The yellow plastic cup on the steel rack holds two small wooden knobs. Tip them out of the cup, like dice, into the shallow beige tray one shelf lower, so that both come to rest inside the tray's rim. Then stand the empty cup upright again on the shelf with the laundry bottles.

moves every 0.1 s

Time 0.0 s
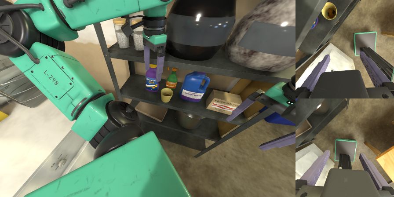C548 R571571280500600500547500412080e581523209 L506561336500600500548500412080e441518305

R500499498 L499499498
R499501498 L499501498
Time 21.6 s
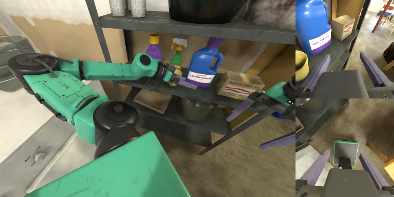C548 R571571280500600500548500412080e581523210 L550575340590543510523475406080e430541305

hold
hold
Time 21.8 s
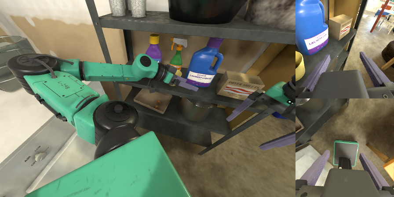C548 R571571280500600500548500412080e581523210 L551575337590543508521474406080e430541305

hold
hold
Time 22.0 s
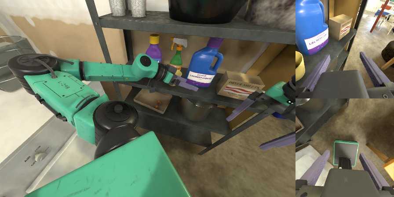C548 R571571280500600500548500412080e581523210 L551575337590543508520474406080e430541305

hold
hold
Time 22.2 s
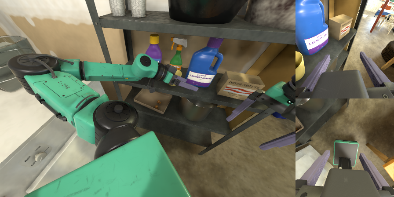C548 R571571280500600500548500412080e581523210 L551575337590543508520474406080e430541305

hold
hold
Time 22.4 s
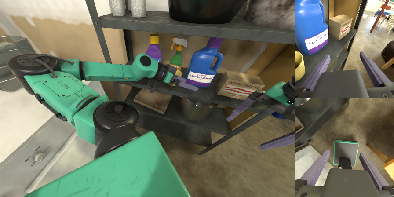C548 R571571280500600500548500412080e581523210 L551575337590543508520474406080e430541305

hold
hold
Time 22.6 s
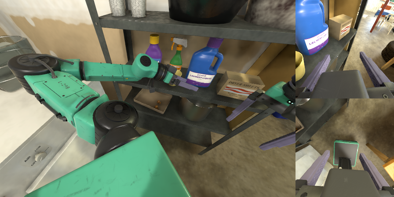C548 R571571280500600500548500412080e581523210 L551575337590543508520474406080e430541305

done
